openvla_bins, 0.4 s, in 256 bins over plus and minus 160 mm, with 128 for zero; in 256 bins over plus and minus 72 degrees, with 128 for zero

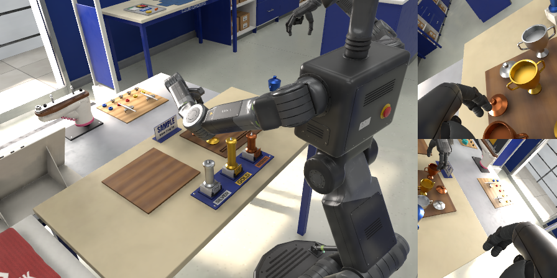R 412 -484 1603, 6 81 58, -99 -4 14, 69, tips 15 5 124, 23 89 126, 7 88 126, -10 40 66, -21 39 60. L -61 -109 1563, 7 82 57, -42 54 -73, 70, tips 15 -4 124, 24 -89 125, 7 -90 125, -10 -40 66, -21 -39 60. Base. Camera 926, -6 -82 -58

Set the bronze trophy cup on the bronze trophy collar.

128 128 128 128 128 128 184 128 128 128 128 128 128 128 128 128 128 128 128 128 128 128 125 130 136 128 128 128 186 128 128 128 128 128 128 128 128 128 128 128 128 128 128 128 128 128 128
